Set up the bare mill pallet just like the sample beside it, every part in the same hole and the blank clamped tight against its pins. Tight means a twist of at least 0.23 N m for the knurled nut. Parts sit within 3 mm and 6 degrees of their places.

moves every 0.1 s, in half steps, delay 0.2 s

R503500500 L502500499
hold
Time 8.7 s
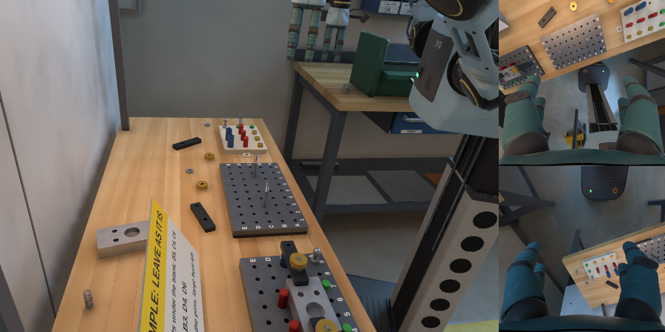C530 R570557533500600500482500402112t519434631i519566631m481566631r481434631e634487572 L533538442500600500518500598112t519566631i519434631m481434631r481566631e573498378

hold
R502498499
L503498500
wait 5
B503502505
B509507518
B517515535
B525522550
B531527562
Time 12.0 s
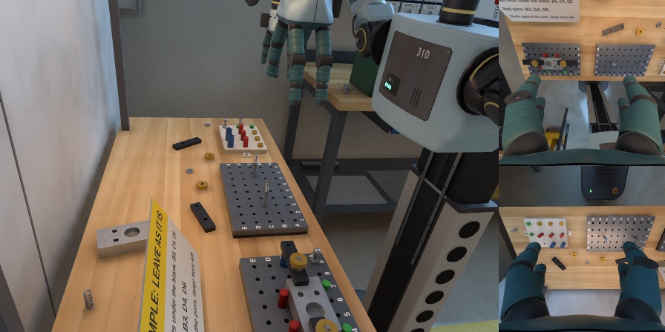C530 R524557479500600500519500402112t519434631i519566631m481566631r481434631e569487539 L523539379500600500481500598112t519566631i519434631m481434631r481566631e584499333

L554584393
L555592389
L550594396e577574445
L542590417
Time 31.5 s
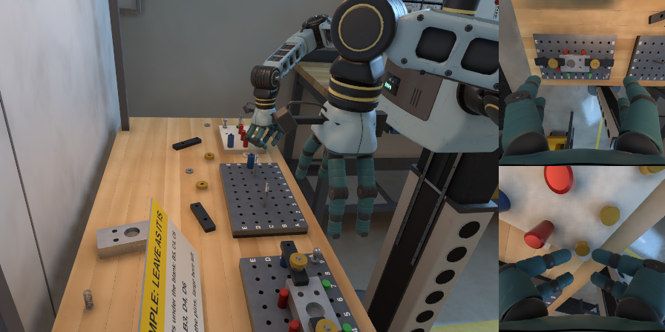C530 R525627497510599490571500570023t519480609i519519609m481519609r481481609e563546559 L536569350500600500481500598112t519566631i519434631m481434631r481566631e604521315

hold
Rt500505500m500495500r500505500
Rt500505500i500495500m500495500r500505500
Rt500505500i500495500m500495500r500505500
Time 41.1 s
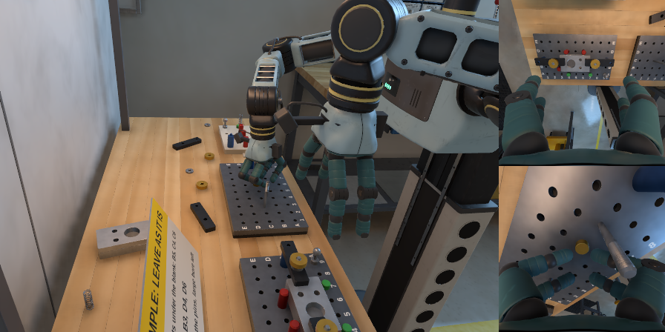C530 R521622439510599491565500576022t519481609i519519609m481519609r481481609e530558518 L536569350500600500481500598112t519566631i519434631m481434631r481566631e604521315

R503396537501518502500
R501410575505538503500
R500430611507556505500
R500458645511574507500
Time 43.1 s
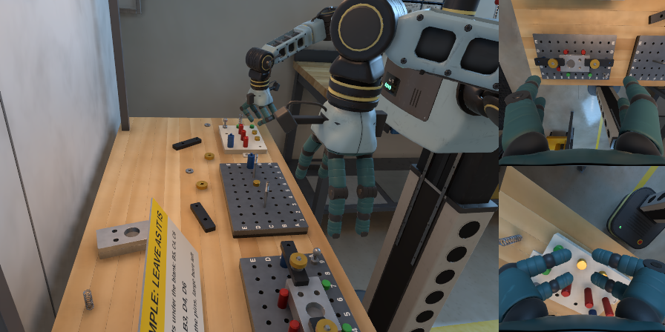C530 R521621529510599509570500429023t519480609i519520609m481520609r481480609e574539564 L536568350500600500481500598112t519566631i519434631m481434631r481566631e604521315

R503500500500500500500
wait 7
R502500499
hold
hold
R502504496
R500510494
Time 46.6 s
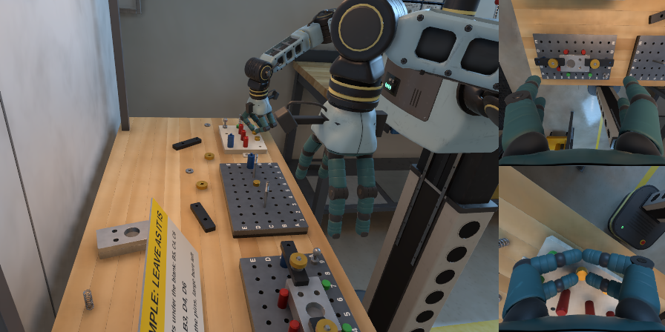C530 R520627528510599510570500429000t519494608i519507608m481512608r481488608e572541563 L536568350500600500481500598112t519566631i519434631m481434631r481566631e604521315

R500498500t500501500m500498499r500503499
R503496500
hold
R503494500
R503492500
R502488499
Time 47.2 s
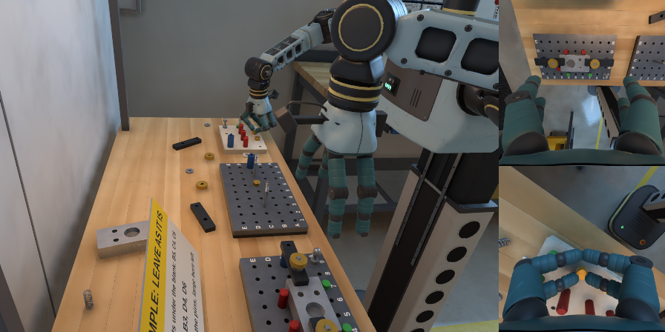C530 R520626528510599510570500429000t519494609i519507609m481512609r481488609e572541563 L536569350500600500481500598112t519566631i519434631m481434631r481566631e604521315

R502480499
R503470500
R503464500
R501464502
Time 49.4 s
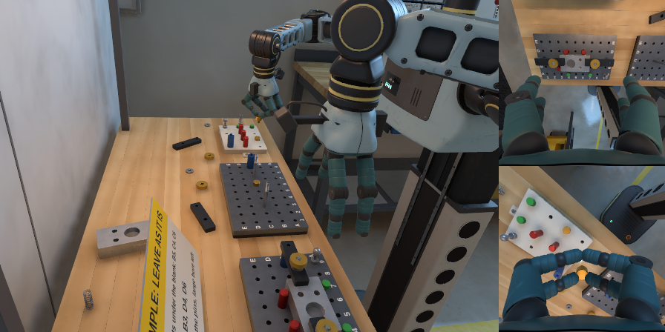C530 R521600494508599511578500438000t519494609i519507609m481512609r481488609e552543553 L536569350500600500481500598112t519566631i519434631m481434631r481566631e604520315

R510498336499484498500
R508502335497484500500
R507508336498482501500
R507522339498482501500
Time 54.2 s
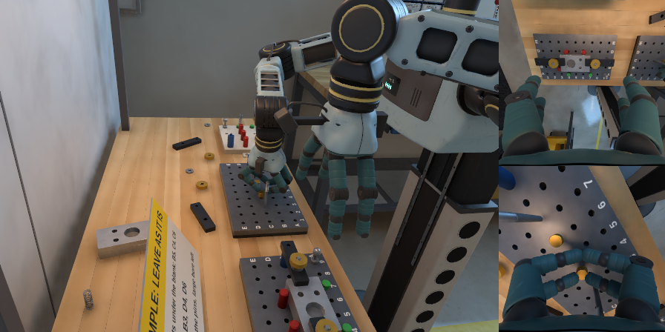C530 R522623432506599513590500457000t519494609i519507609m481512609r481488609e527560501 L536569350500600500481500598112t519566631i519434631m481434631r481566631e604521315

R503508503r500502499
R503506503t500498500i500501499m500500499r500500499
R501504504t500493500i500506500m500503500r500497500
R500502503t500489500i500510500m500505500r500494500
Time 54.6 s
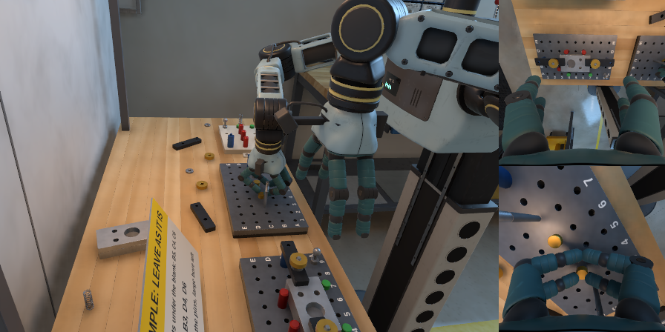C530 R523624432506599513590500457000t519494609i519507609m481512609r481488609e527560501 L536569350500600500481500598112t519566631i519434631m481434631r481566631e604521315

Ri500509501m500505501
R501500502
hold
Rm500501500
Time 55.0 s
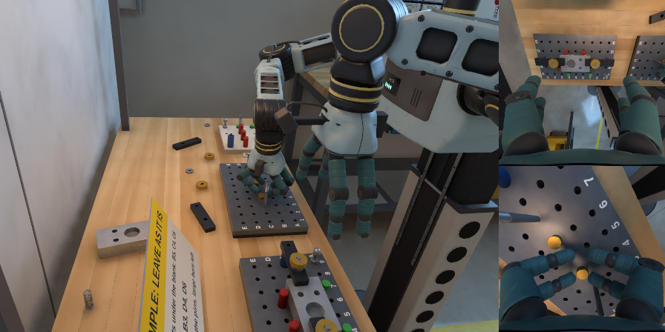C530 R522625432506599513590500457018t519483609i519517609m481517609r481483609e527560501 L536569350500600500481500598112t519566631i519434631m481434631r481566631e604521315

hold
R501498502
R501488502
R501472504t500498500i500502500m500502500r500498500
R501444507e490468506
R502418514500502500500m500502500e489460518
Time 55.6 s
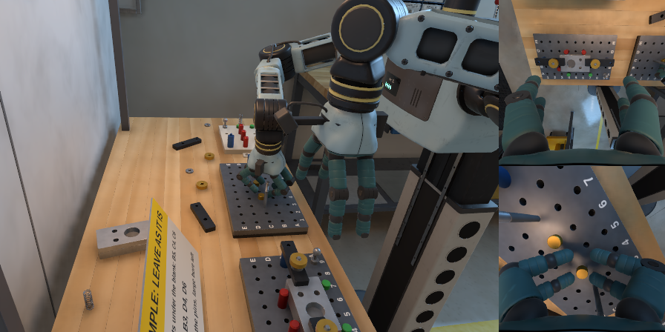C530 R522623432506599512590500457019t519482609i519518609m481518609r481482609e527560501 L536569350500600500481500598112t519566631i519434631m481434631r481566631e604521315

R503400540500508500500
R503394571502514499500
R503410614502524499500
R503432648502530499500
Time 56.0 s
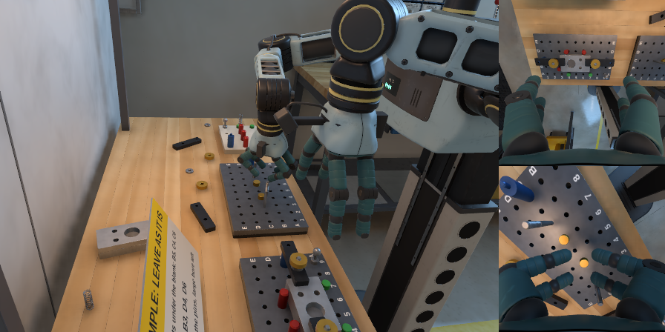C530 R522612435505599512589500455022t519481609i519519609m481519609r481481609e526555503 L536569350500600500481500598112t519566631i519434631m481434631r481566631e604521315

R503460669500534497500
R503480679502536499500
R506492682502538499500
R506498682503538497500
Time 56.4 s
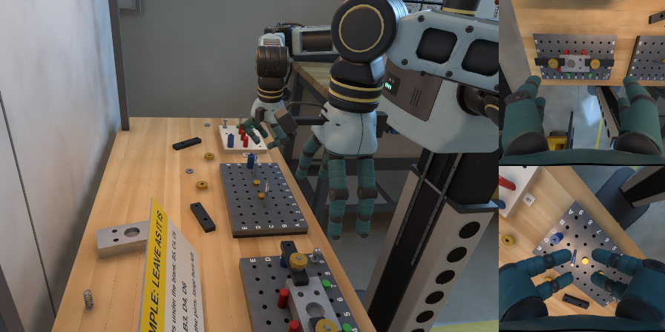C530 R522601460508599510580500440022t519481609i519519609m481520609r481481609e532549529 L536569350500600500481500598112t519566631i519434631m481434631r481566631e604521315

R507508684503538497500
R506522682503538497500
R506546679502538499500
R507568671502536499500
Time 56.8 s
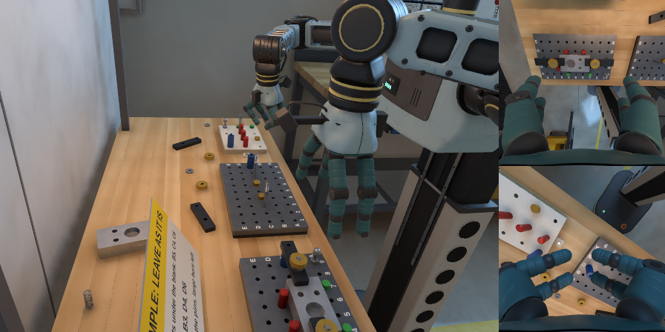C530 R523602487510599508566499425022t519481609i519519609m481520609r481481609e551545552 L536569350500600500481500598112t519566631i519434631m481434631r481566631e604521315

R506584645503530500500
R506588614503522500500
R504574573503514500500
R503554540
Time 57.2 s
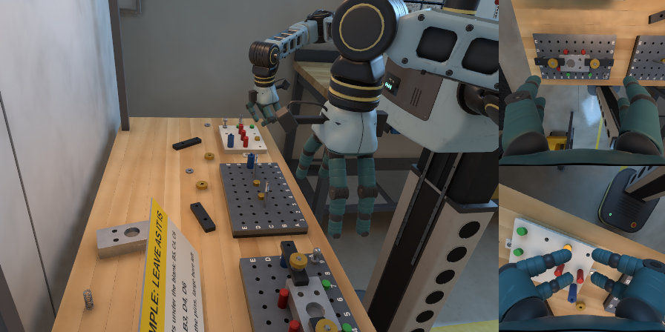C530 R524612509512599506554499416022t519481609i519519609m481519609r481480609e565542561 L536568350500600500481500598112t519566631i519434631m481434631r481566631e604521315

R503532516
hold
hold
hold
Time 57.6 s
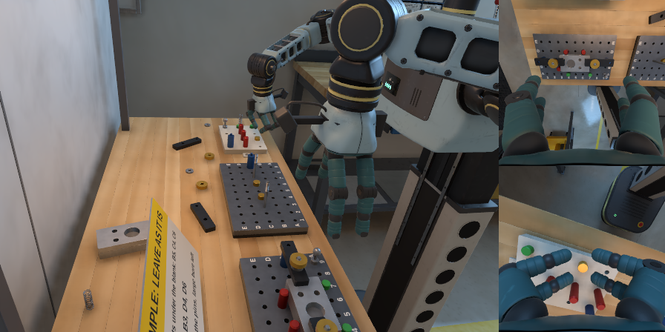C530 R524621516513599507550499413022t519481609i519519609m481519609r481480609e569541562 L536569350500600500481500598112t519566631i519434631m481434631r481566631e604521315

hold
hold
hold
R502498499
R500498497
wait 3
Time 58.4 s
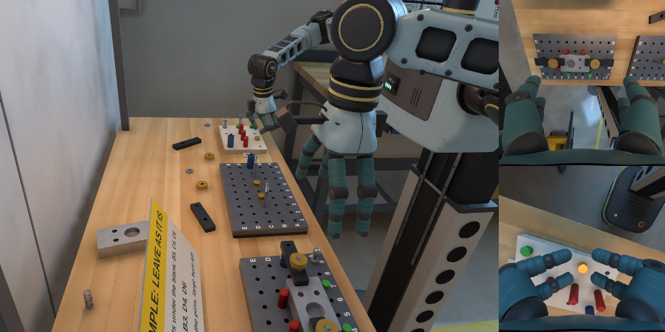C530 R524621516512599507550500413022t519481609i519519609m481519609r481480609e569542562 L536569350500600500481500598112t519566631i519434631m481434631r481566631e604521315

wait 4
R502504499
R502510499
R502520496
R503528497
R502528499
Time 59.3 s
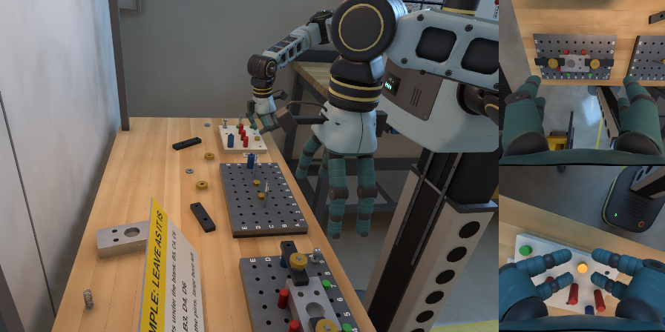C530 R524622515512599507550500413022t519481609i519519609m481519609r481480609e569542562 L536568350500600500481500598112t519566631i519434631m481434631r481566631e604521315

R503522500
R501514502
hold
hold
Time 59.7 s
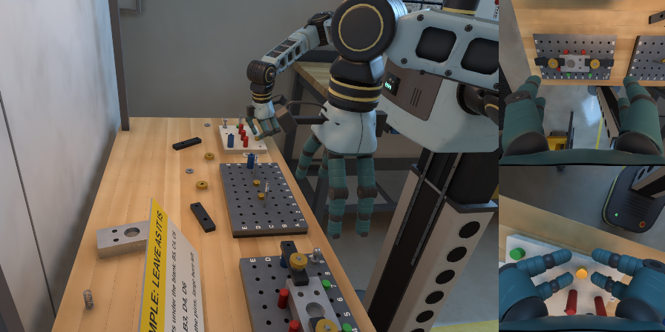C530 R524626515513599507550500413022t519481609i519519609m481519609r481480609e568543561 L536569350500600500481500598112t519566631i519434631m481434631r481566631e604521315

R502500499t500505500i500495500m500495500r500505500
hold
Rt500505500i500495500m500495500r500505500
Rt500505500i500495500m500495500r500505500
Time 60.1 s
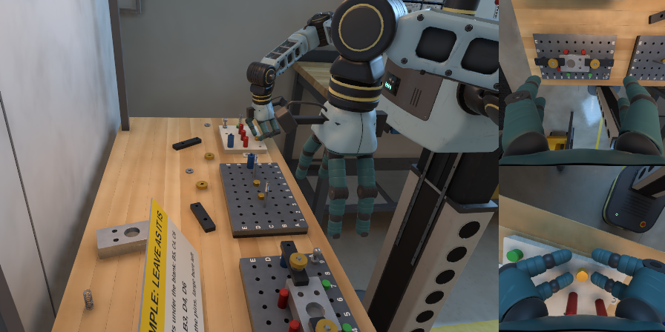C530 R524627515512599507550500413021t519482609i519519609m481519609r481481609e567543561 L536568350500600500481500598112t519566631i519434631m481434631r481566631e604521315

Rt500505500i500495500m500495500r500505500
Rt500505500i500495500m500499500r500499500
Rt500505501i500495500m500501500r500499500
Rt500505501i500495500
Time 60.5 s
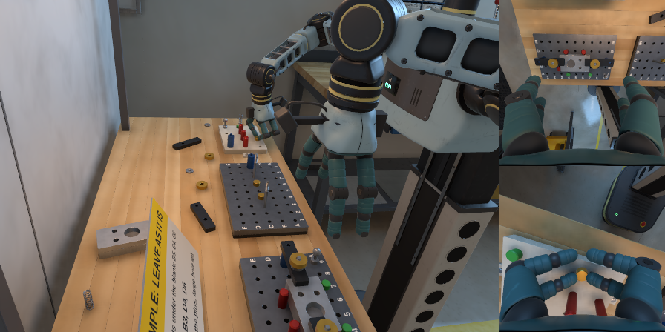C530 R524627515512599507550500413008t519488609i519512609m481513609r481486609e567544561 L536569350500600500481500598112t519566631i519434631m481434631r481566631e604521315

Rt500505500i500495500
Rt500500499i500499499m500497499r500502499
Rt500500498i500499498m500496498r500503498
hold
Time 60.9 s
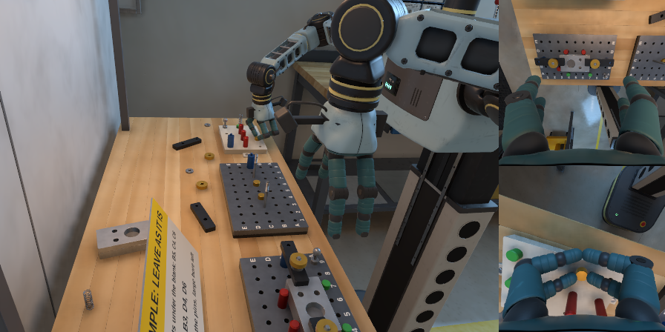C530 R524627515512599507550500413000t519494610i519507610m481513609r481486609e567544561 L536569350500600500481500598112t519566631i519434631m481434631r481566631e604521315

R503498500t500503498i500496498m500495498r500505498
Rt500502499i500498499m500497499r500503499
R501498502i500498499
R501498502
R501496502
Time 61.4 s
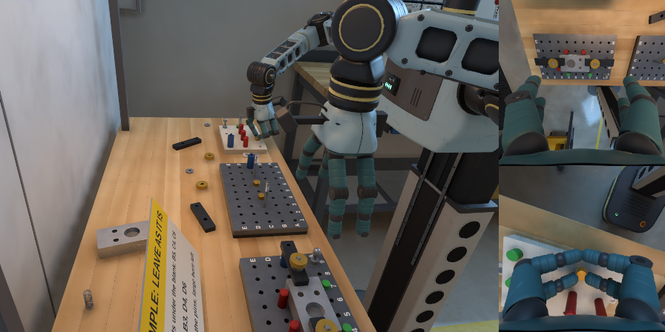C530 R524627515512599507550500413000t519494608i519507609m481511608r481487608e567543561 L536569350500600500481500598112t519566631i519434631m481434631r481566631e604521315

hold
R503494500
R503492500
R503488500t500501499
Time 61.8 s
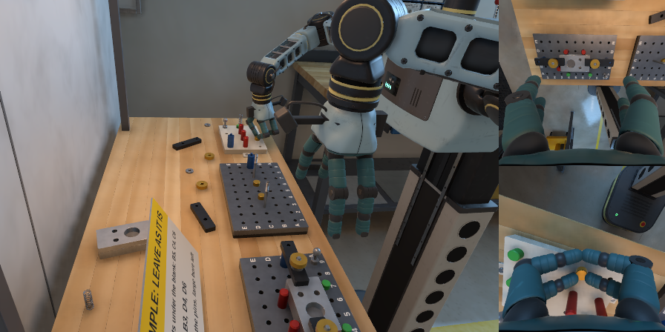C530 R524626515512599507550500413000t519494608i519507609m481511609r481488608e568543561 L536569350500600500481500598112t519566631i519434631m481434631r481566631e604521315

R502480499
R502470499i500499499
R503464500
R503464500
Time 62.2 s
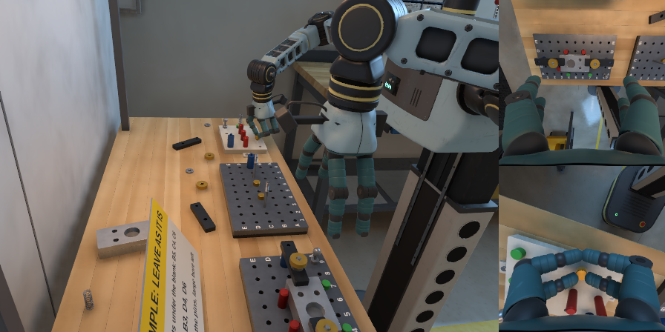C530 R524624515512599507550500413000t519494608i519507609m481511609r481488608e568543562 L536568350500600500481500598112t519566631i519434631m481434631r481566631e604521315

R501472502
hold
hold
hold
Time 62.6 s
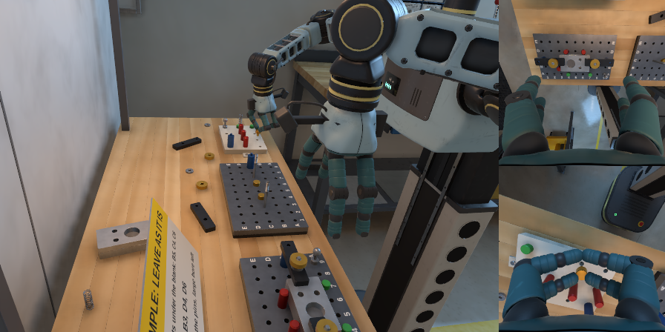C530 R524619515512599507550500413000t519494608i519507608m481511609r481488608e570541562 L536568350500600500481500598112t519566631i519434631m481434631r481566631e604521315

hold
R503488485500496500500
R504474468500488500500
R504450434500474500500
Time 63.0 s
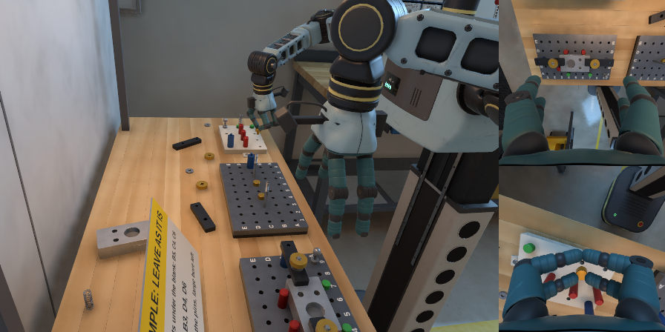C530 R524619515512599507550500413000t519494608i519507608m481511609r481488608e569541562 L536568350500600500481500598112t519566631i519434631m481434631r481566631e604521315

R505432401500460500500
R507426370500446500500e409520452
R509432350500438500500e387520433
R511452338500432500500
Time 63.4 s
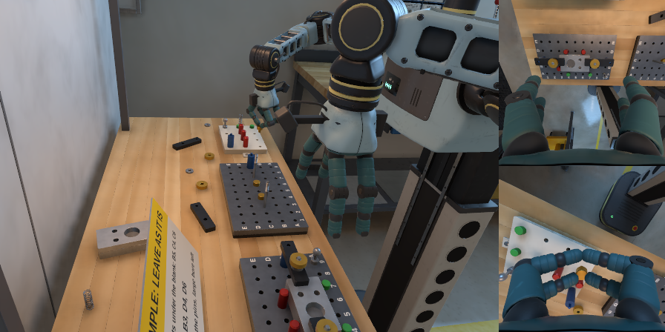C530 R524611505511599508561500421000t519494608i519507608m481511609r481488608e565543560 L536568350500600500481500598112t519566631i519434631m481434631r481566631e604521315

R510472333500430500500
R511486332500430500500
R511494332498430501500
R513504334498432501500
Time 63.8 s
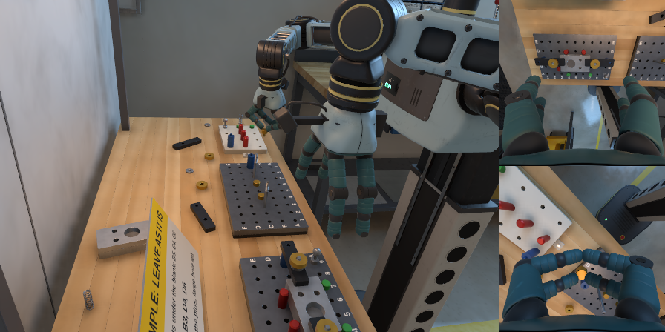C530 R525604480508599512585500448000t519494608i519507608m481511609r481488608e547547548 L536569350500600500481500598112t519566631i519434631m481434631r481566631e604521315

R512514339497434500500
R511534362497442500500
R508554390497454500500
R507572428498470501500
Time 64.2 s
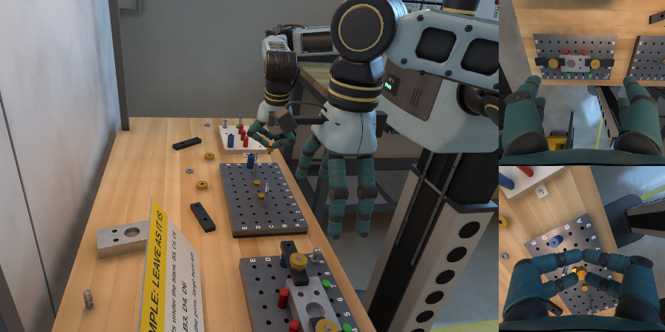C530 R526605454503599515598500482000t519494608i519507608m481511609r481488608e531551526 L536569350500600500481500598112t519566631i519434631m481434631r481566631e604521315

R504578462497482503500
R503568485
R502552496e503514495
R501532502
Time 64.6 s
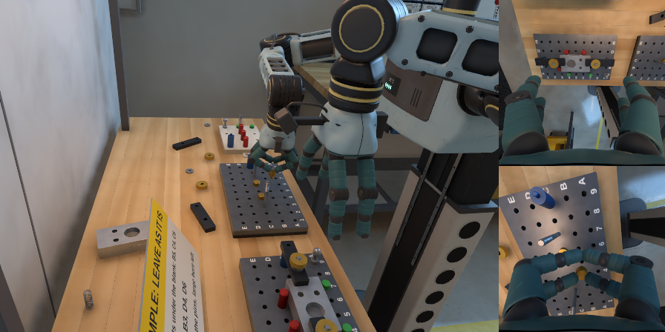C530 R527616442500599515600500499000t519494608i519507608m481511609r481488608e528557510 L536569350500600500481500598112t519566631i519434631m481434631r481566631e604521315

hold
hold
hold
hold
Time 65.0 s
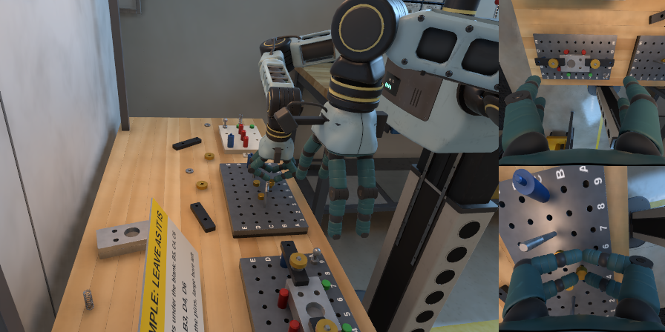C530 R527620442500599514600500500000t519494608i519507608m481511609r481488608e528558510 L536569350500600500481500598112t519566631i519434631m481434631r481566631e604521315

hold
hold
R501498504
hold
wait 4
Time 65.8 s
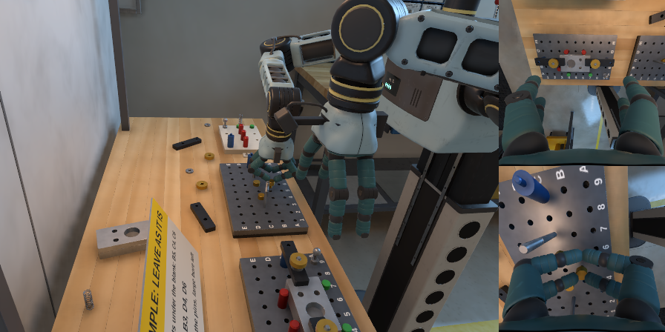C530 R526620442500599514600500500000t519494608i519507608m481511609r481488608e528558511 L536569350500600500481500598112t519566631i519434631m481434631r481566631e604521315

hold
R501504502
R502506499
R502508496
R502508496
R502508496
R503506497
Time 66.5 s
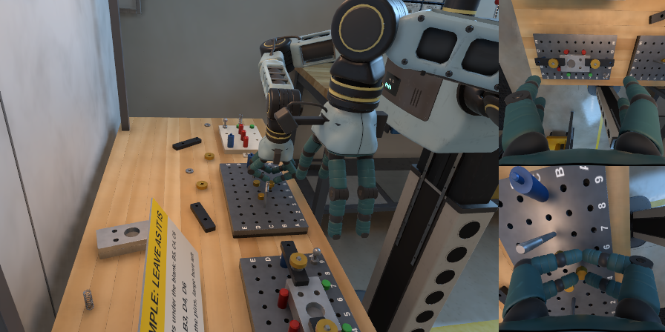C530 R526621442500599514600500500000t519494608i519507608m481511609r481488608e528558510 L536569350500600500481500598112t519566631i519434631m481434631r481566631e604521315

R503506500
R503506503
hold
hold
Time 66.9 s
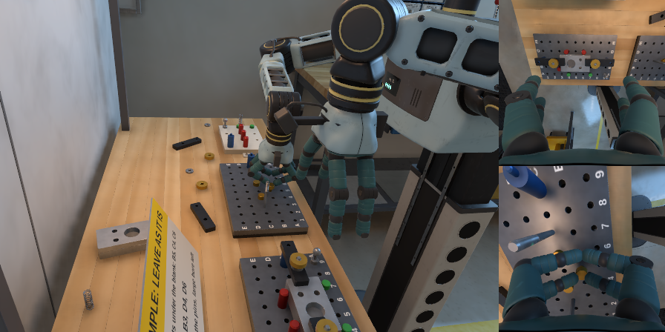C530 R527623441500599514600500500000t519494608i519507608m481511609r481488608e528559510 L536569350500600500481500598112t519566631i519434631m481434631r481566631e604521315

hold
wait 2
R501502502
R501506502
R501508502
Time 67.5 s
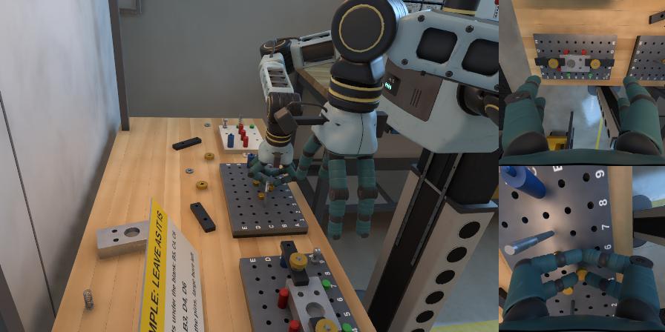C530 R527623441500599514600500500000t519494608i519507608m481511609r481488608e528559510 L536569350500600500481500598112t519566631i519434631m481434631r481566631e604521315

R501508502
R501506502t500497500i500502499m500500499r500501499
R501506502t500492501i500507500m500503500r500497500
Rt500489501i500510501m500506501r500495501
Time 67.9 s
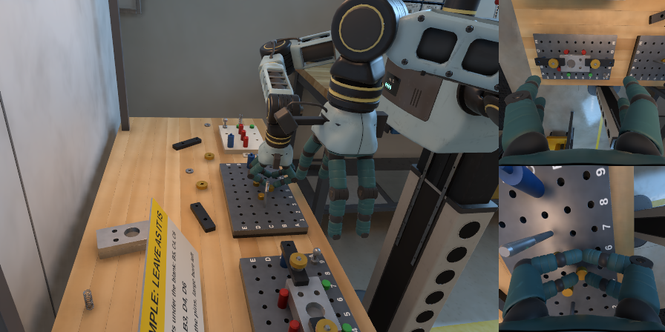C530 R526624441500599514600500500000t519494608i519507608m481511609r481488608e528559509 L536569350500600500481500598112t519566631i519434631m481434631r481566631e604521315

Rm500506501
hold
Rm500502500
hold
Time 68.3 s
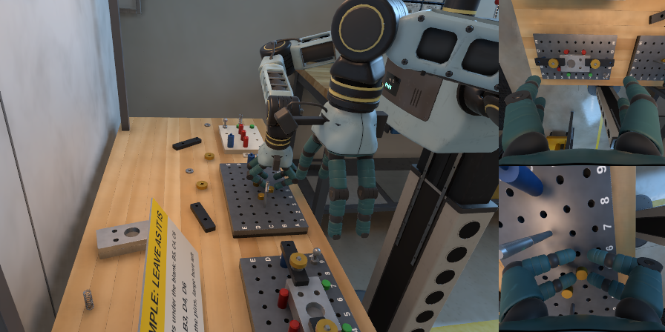C530 R526625441500599514600500500017t519483609i519516609m481516609r481484609e528560509 L536569350500600500481500598112t519566631i519434631m481434631r481566631e604521315

hold
R503488503
R503472503t500499500i500501500m500501500r500499500
R501446502
R501422504r500499500
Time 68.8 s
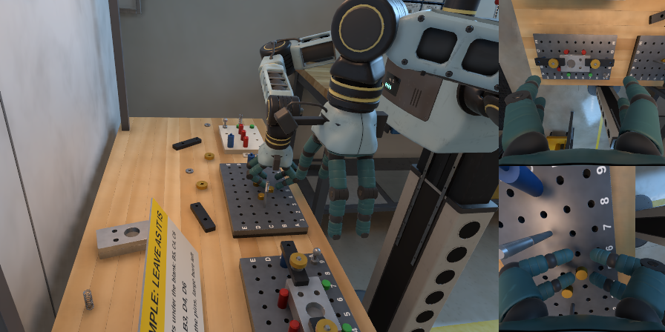C530 R527624441500599514600500500019t519482609i519517609m481518609r481483609e528560509 L536569350500600500481500598112t519566631i519434631m481434631r481566631e604521315

R497402515500502500500
R495396534500504500500
R486408567502508499500
R479430602502512499500
